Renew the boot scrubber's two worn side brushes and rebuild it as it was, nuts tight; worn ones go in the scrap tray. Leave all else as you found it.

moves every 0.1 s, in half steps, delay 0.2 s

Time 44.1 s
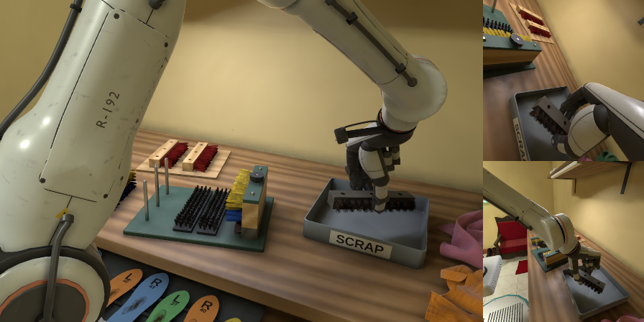C522 R576595432524597502489501599043t522534676i533598678m509598678r486560580l469559572e489486350

hold
hold
hold
hold
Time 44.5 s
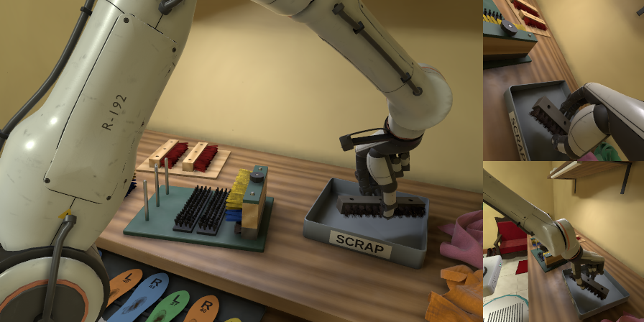C522 R578596432525597502491501600043t522534676i533598678m509598678r486560580l469559572e490486350

R496496501
hold
hold
R498498499
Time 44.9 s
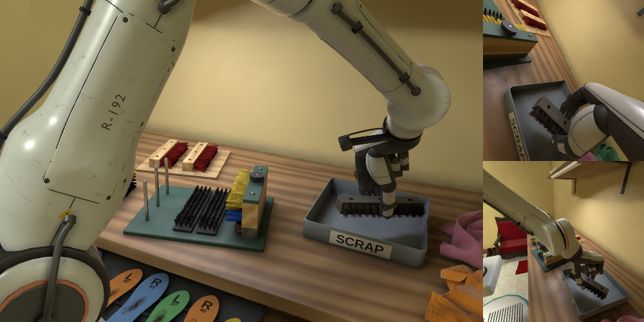C522 R577596432526597502491501600043t522534676i533598678m509598678r486560580l469559572e489486350

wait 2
R491518498
R483540498500502500500
R485554500
R494554500
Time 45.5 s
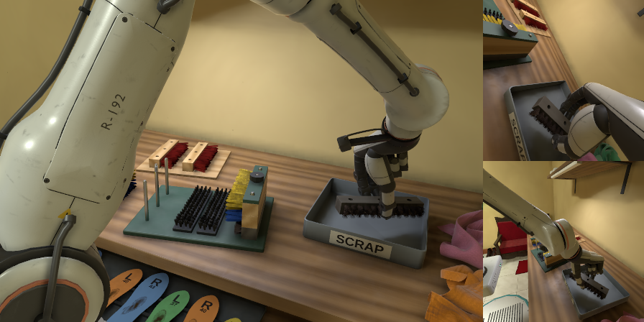C522 R576599432526597502491501600043t522534676i533598678m509598678r486560580l469559572e490487351

R497544497
R497526497
R498510499
hold
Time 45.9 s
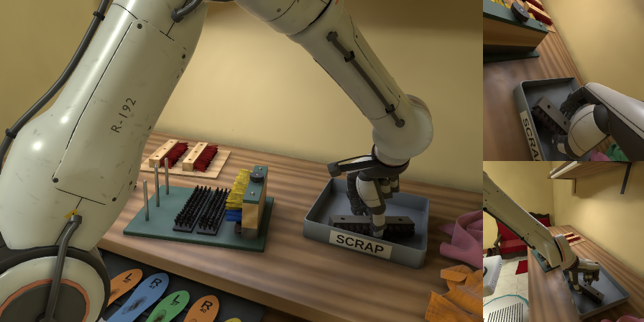C522 R575610432525597501492501600043t522534676i533598678m509598678r486560580l469559572e493489353

R498502499
hold
Rt502514497i500494499m499492497r500501500
Rt501505499i500498500m500497499
R499500498t500499500i500501500m500501500r500499500
Rt500499500i500501500m500501500r500499500
Rt500498500i500502500m500502500
R498498499t500498500i500502500m500502500
